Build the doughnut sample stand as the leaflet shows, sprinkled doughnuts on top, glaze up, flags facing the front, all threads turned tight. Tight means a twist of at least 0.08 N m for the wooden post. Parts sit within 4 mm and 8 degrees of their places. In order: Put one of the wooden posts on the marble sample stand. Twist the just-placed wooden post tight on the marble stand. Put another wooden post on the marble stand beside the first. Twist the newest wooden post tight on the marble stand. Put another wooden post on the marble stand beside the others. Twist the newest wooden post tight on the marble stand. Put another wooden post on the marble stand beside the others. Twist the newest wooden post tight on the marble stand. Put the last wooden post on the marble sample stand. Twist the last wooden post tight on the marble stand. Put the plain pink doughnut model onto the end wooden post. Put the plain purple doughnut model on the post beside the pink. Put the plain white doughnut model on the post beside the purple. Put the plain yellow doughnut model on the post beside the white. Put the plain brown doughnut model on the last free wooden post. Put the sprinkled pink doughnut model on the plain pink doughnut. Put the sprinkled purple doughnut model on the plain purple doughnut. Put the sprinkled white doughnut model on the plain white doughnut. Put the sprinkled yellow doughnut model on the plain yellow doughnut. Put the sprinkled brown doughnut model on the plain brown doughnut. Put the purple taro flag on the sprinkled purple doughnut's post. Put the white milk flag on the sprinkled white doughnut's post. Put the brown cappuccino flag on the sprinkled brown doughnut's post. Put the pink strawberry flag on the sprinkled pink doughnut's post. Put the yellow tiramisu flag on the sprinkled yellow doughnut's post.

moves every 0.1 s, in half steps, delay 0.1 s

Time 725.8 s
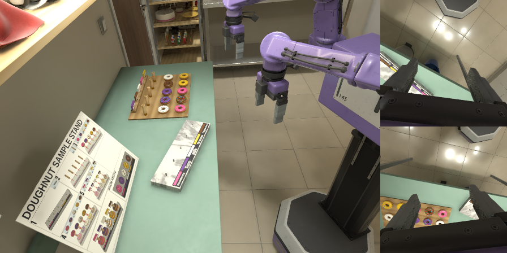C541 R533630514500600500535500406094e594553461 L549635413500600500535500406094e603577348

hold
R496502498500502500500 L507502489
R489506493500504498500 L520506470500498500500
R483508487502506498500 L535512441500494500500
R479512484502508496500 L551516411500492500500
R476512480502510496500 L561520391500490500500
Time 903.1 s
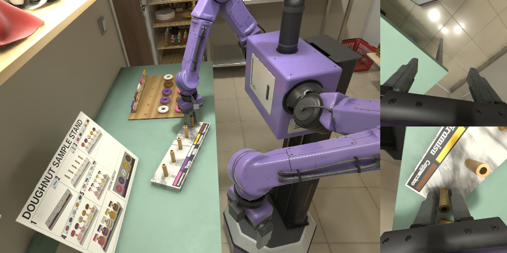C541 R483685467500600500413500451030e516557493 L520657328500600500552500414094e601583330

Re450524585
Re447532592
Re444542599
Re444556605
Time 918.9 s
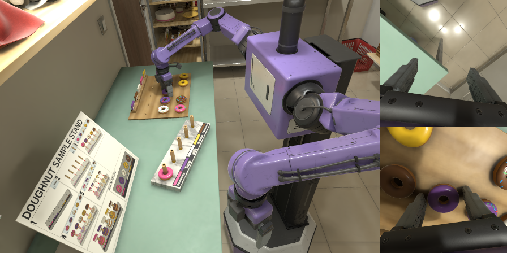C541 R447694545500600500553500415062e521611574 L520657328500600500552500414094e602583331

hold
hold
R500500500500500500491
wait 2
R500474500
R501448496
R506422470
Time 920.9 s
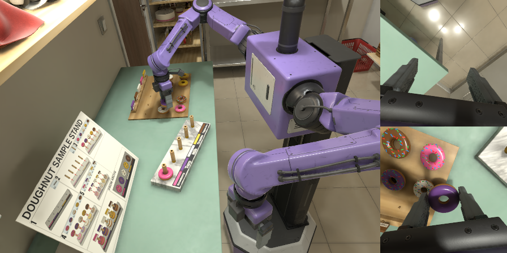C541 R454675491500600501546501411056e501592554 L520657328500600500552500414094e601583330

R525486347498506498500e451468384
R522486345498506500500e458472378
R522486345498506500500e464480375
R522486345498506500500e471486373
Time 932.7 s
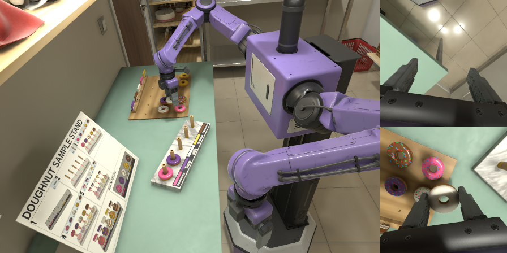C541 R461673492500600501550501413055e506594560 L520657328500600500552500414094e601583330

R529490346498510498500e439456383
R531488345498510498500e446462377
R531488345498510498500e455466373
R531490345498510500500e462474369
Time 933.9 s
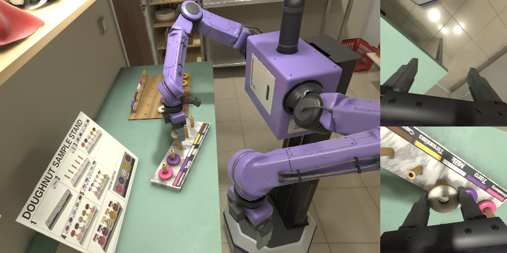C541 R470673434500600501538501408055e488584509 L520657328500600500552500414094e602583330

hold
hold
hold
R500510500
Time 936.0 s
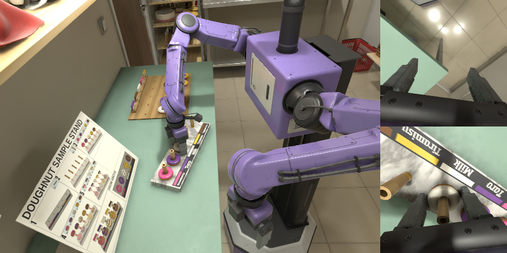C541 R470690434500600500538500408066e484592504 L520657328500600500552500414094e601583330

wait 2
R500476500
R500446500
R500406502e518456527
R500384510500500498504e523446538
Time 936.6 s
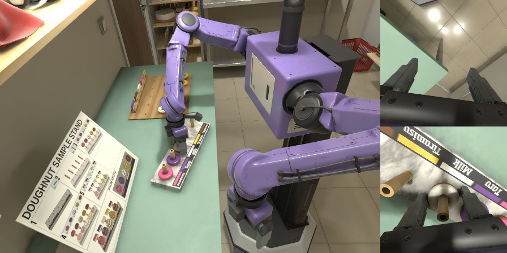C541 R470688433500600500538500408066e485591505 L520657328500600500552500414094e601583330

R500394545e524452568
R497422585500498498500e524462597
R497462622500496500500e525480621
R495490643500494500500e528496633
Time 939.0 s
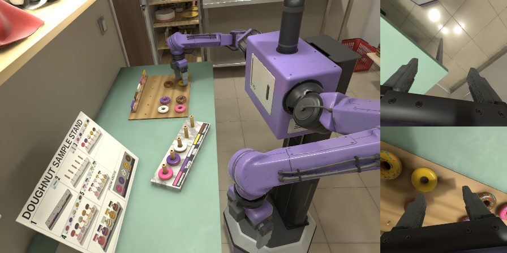C541 R468682556500600499552499415070e548641578 L520657328500600500552500414094e602583330

R502534534
hold
hold
hold
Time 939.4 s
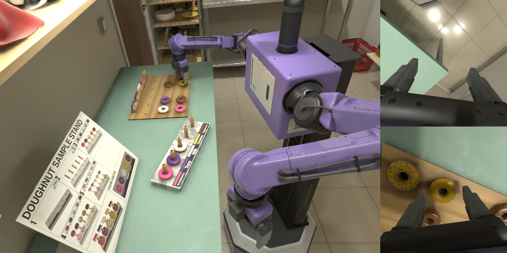C541 R468687564500600500553499415070e550644577 L520657328500600500552500414094e602583330

hold
R500514500e503516493
R500528502e504522491
R500538502
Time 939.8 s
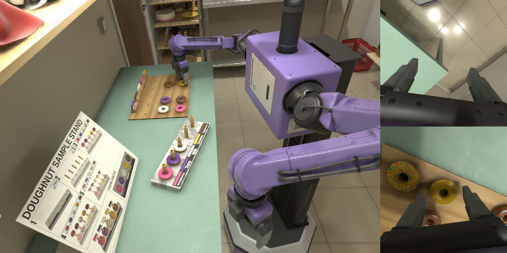C541 R469689564500600500553500415070e550645577 L520657328500600500552500414094e602583330

R500538500
R500526500500498502500
hold
hold
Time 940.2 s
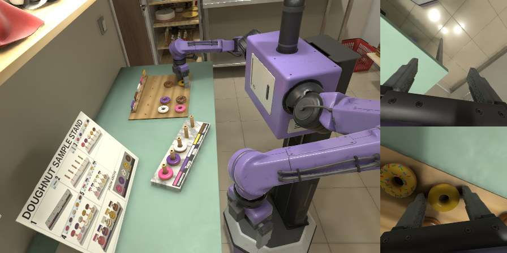C541 R468694565500600500553500415070e551648576 L520657328500600500552500414094e601583330

R500500500500500500480
hold
hold
hold
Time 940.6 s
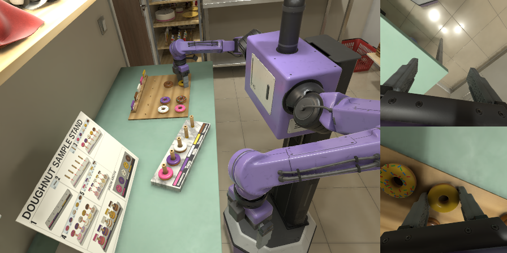C541 R468694565500600500553500415056e551648576 L520657328500600500552500414094e601583330

R500500500500500500491
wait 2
R500476500
R501450496
R504424470
R507414439500502500500e483456516
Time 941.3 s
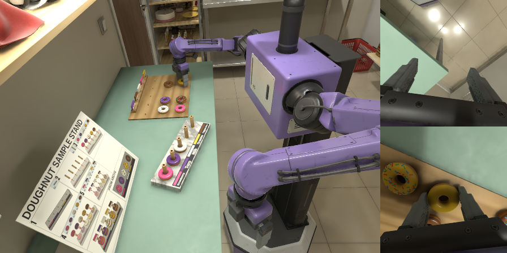C541 R468690564500600500553500415056e551647576 L520657328500600500552500414094e601583330

R509430402500504500500e472452514
R511452375500506498500e464450514
R513472358500506498500e451444511
R514480351498506498500
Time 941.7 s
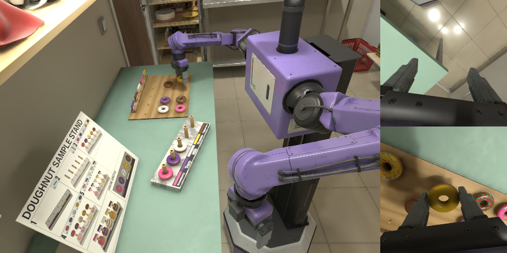C541 R469679550499600501551501414056e548640579 L520657328500600500552500414094e601583330

R513482349498506500500
R515482349498508500500
R515482349498508500500
R515482349498508498500
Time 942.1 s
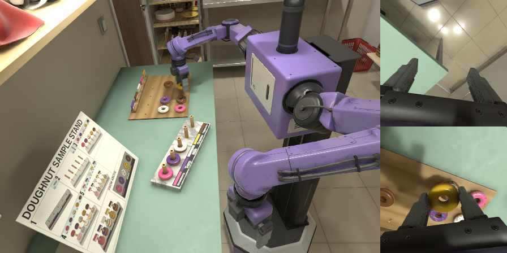C541 R471677526500600501548501412056e537627580 L520657328500600500552500414094e601583330

R515484349498506498500
R513484349498506500500
R515486349496506501500e396384404
R515486347496506501500e402404393
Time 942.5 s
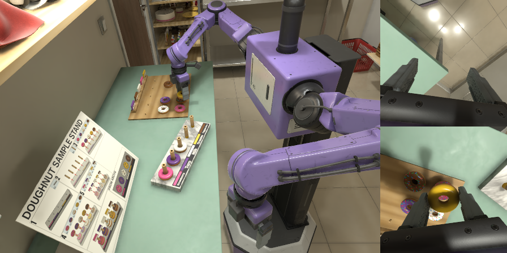C541 R473674503500600502545501411056e520602572 L520657328500600500552500414094e601583330

R515486347496506501500e410422383
R515484347496506501500e418432373
R515484347498508500500e427444367
R515486347
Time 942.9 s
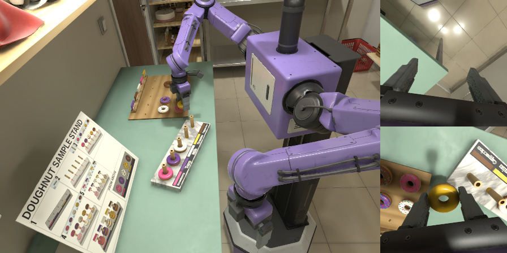C541 R474672479500600501542501409056e504588554 L520657328500600500552500414094e601583330

R514488351498508498500
R512494364e458476376
R509508395e468494405
R507522431496502501500e475508436
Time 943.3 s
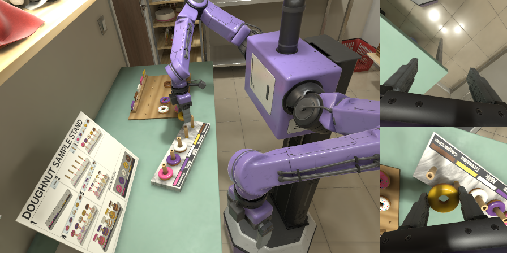C541 R476670457500600501539501408056e495581533 L520657328500600500552500414094e602583330

R503524467
hold
R499506496
hold
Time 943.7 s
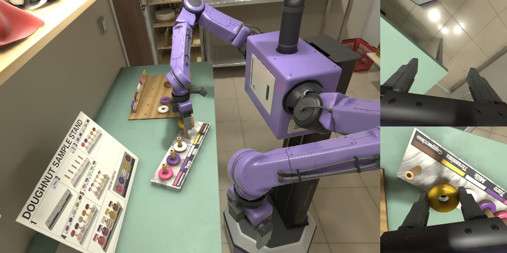C541 R476673451500600500538500408056e491582525 L520657328500600500552500414094e602583330

hold
hold
hold
R498510502
R497520503
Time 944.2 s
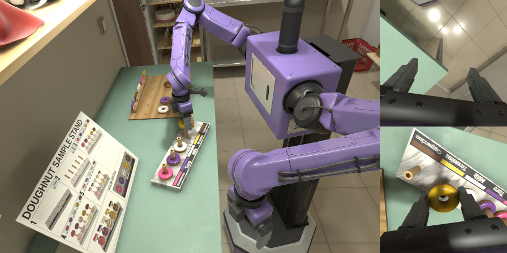C541 R477673450500600500538500408056e491582525 L520657328500600500552500414094e602583330

R496530501
R496534501
R498542500
R500550500e485524489
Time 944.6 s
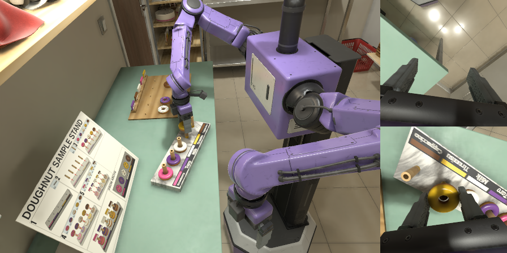C541 R476677450500600500538500407056e490583524 L520657328500600500552500414094e602583330

R500556500e482528486
R500558500e482530486
R500548500e487524487
R500536500e490520492
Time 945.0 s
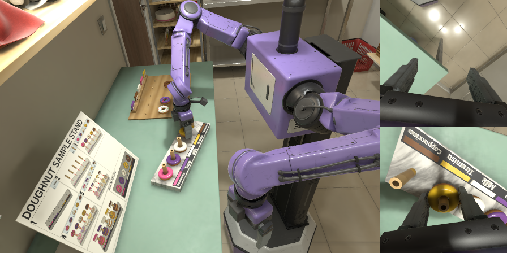C541 R476685450500600500538500408056e488587521 L520657328500600500552500414094e602583330

R500520500
hold
hold
hold
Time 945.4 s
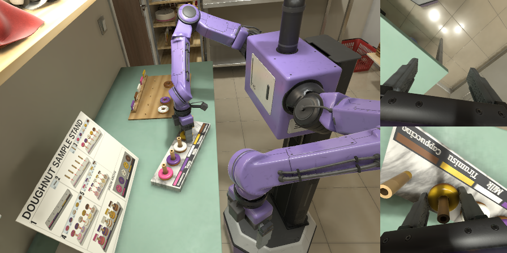C541 R476690450500600500538500408056e486590520 L520657328500600500552500414094e602583330

hold
R500500500500500500510
hold
hold
hold
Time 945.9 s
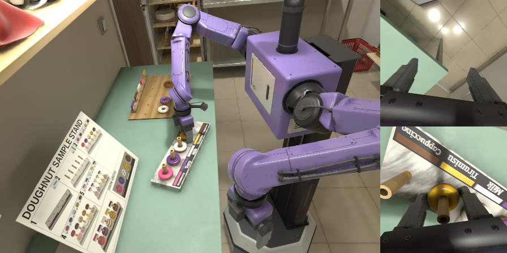C541 R476690450500600500538500408066e486590520 L520657328500600500552500414094e601583330

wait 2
R500476500
R500448500
R498408502e526456525
R498384511500500500504e535450537
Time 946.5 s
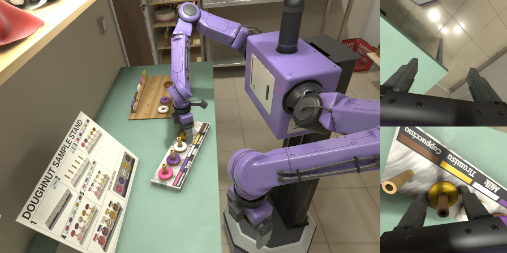C541 R476686450500600500538500408066e487588521 L520657328500600500552500414094e601583330

R489394543e539460565
R480426583e541480591
R469466618e540506614
R465496637e542526622
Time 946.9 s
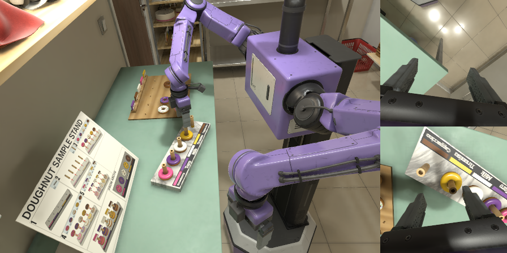C541 R474671457499600499538500408070e493581530 L520657328500600500552500414094e601583330

R461512646e546540623
R462520648e554548619
R462520648e560554613
R464522648e565560604
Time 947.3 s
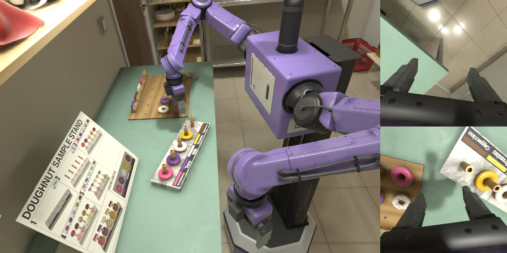C541 R468672480500600499538499408070e501586549 L520657328500600500552500414094e601583330

R462520648e569566597
R462522650e573570588
R462522650e572574576
R462522650e570576564
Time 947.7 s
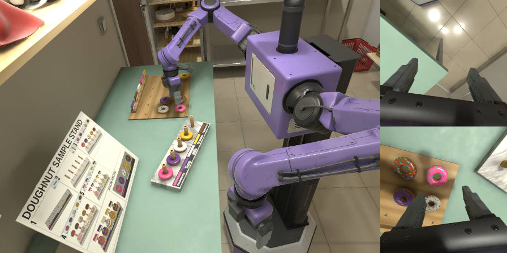C541 R463675503500600499538499408070e512596566 L520657328500600500552500414094e601583330

R462522648
R462522650
R462522650
R462522650
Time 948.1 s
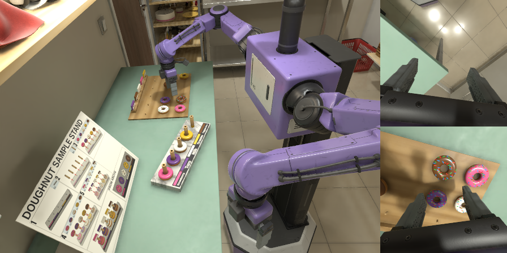C541 R457678526500600499538499408070e523608575 L520657328500600500552500414094e602583330

R460522650
R462522648
R463524644
R466526633
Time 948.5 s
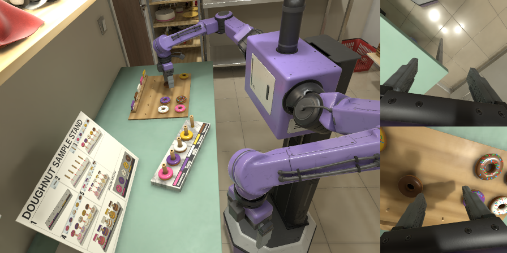C541 R451681549500600499538499408070e529616578 L520657328500600500552500414094e602583330

R475534600
R484540565
R493532532
R497520515
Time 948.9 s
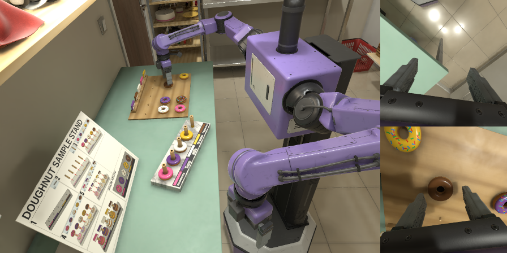C541 R447686564500600499538499408070e529617578 L520657328500600500552500414094e602583330

hold
hold
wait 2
R500514500
R502528498500502500500
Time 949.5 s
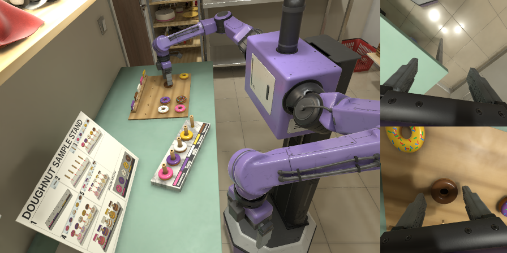C541 R447688566500600500538500408070e529617578 L520657328500600500552500414094e602583330

R502538500
R502538500
R500526500
R500514500
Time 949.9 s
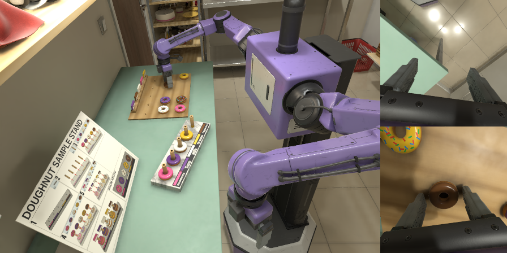C541 R447692565500600500537500407070e528616578 L520657328500600500552500414094e602583330

hold
R500500500500500500480
hold
hold
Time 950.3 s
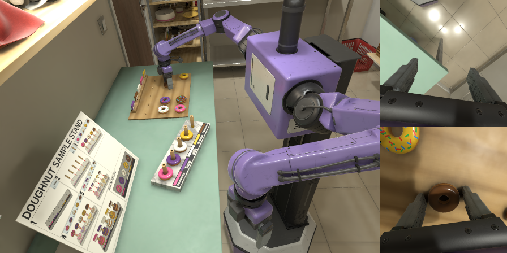C541 R447694565500600500537500407059e527616577 L520657328500600500552500414094e602583330

hold
hold
R500500500500500502492
hold
hold
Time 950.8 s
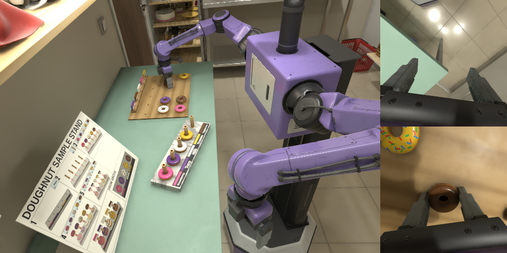C541 R447694565500600500537500407056e527616577 L520657328500600500552500414094e602583330

hold
hold
R500476500
R503450495
R510422471
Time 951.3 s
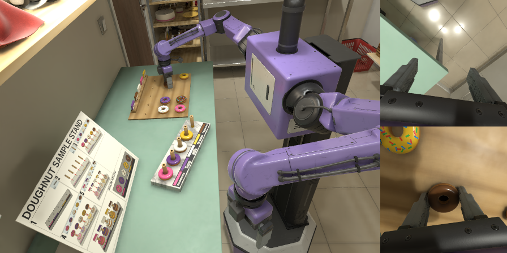C541 R447693565499600500537500407056e528616578 L520657328500600500552500414094e602583330

R524414441
R536430406502500498500
R545452381
R551470363
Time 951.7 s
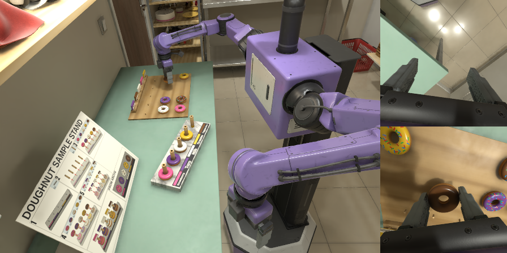C541 R451681556499600500537501407056e531619579 L520657328500600500552500414094e601583330

R554480359
R556482356
R556482356
R558484356
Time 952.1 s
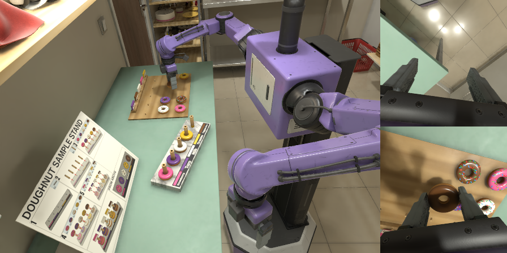C541 R458677534499600501537501407056e530617579 L520657328500600500552500414094e601583330

R558484356e448432471
R558484356e440428460
R557484354
R557484354
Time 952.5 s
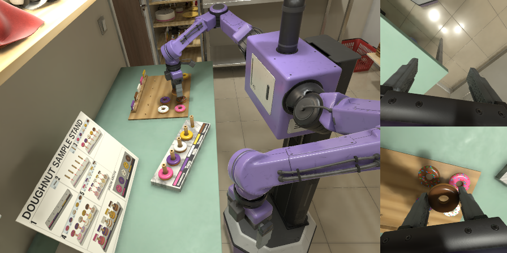C541 R466674512500600501537501407056e522606574 L520657328500600500552500414094e601583330

R556484356
R556484356e426420408
R556484356e430428399
R555486361e435438394
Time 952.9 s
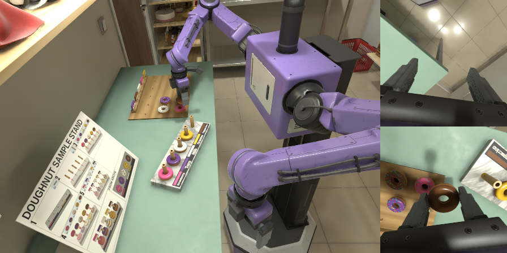C541 R474671489500600501537501407056e510593563 L520657328500600500552500414094e601583330

R551492372e443450394
R541508401
R528524434
R515526466
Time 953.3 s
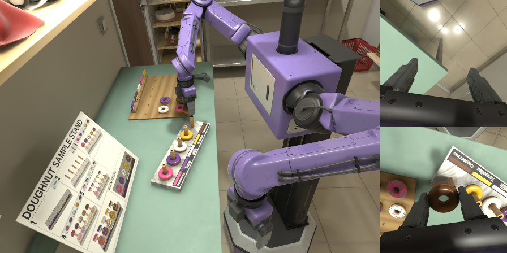C541 R481671470500600501537501407056e500583546 L520657328500600500552500414094e602583331

hold
hold
hold
hold
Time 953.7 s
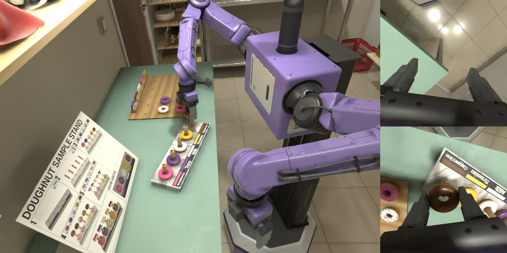C541 R482673467500600500537500407056e497583542 L520657328500600500552500414094e602583331

R502510500
R504520499
R502530502
R502534502
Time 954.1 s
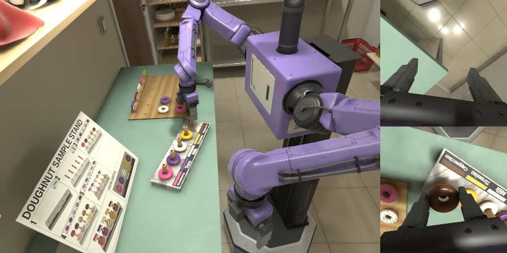C541 R483675467500600500537500407056e497584542 L520657328500600500552500414094e602583331

R500542500
R500550500e479526490
R500556500
R500556500
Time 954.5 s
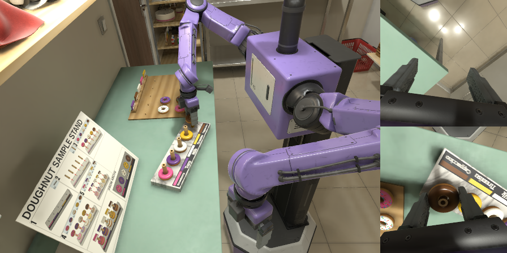C541 R483682467500600501537501407056e495586540 L520657328500600500552500414094e602583331

R502548500
R502536500
hold
hold
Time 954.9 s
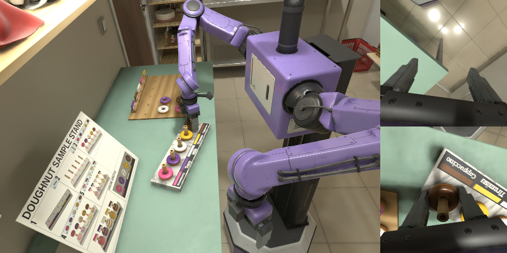C541 R483689467500600500537500407056e492590538 L520657328500600500552500414094e601583330

R500502500
hold
hold
R500500500500500500510
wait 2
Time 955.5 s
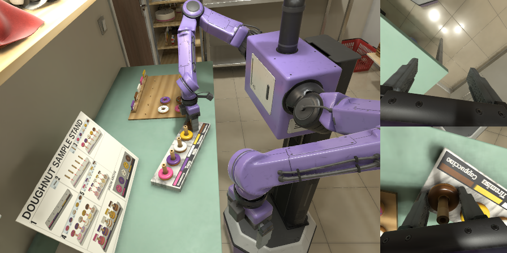C541 R483690467500600500537500407060e491590537 L520657328500600500552500414094e601583330

hold
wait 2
R500478500
R500450500e516482517
R500412500e531466528
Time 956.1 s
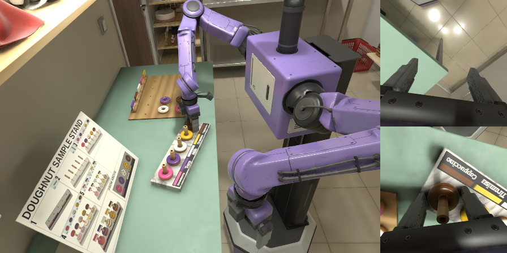C541 R483689467500600500537500407066e491590538 L520657328500600500552500414094e602583330

R497390507500498500504e541460538
R485402534500496500500e548476557
R470432568500494500500
R457478598500492498500
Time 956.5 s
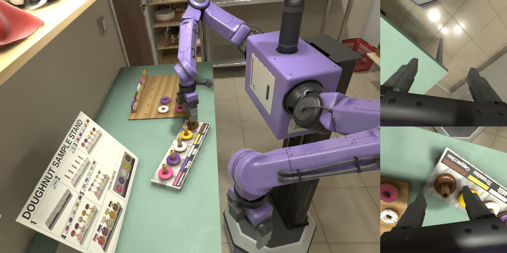C541 R482673469499600500538500408070e497585543 L520657328500600500552500414094e601583330

R447514619500492498500
R444538625502492500500e550564593
R444552625502492500500e548572584
R450558616502492500500e544572570
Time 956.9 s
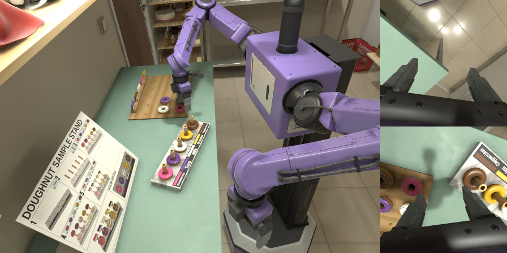C541 R474674487500600499542499409070e506591558 L520657328500600500552500414094e602583330

R455562602502492500500e537564553
R468560575
R480556548
R491540525
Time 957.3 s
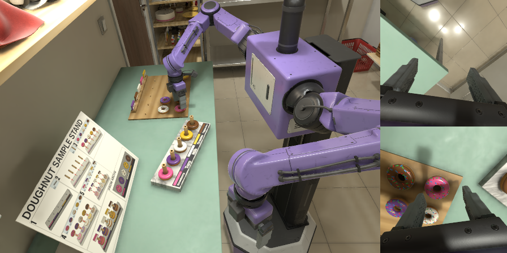C541 R467684502501600499546499411070e512601568 L520657328500600500552500414094e602583330

hold
hold
hold
R500500500
hold
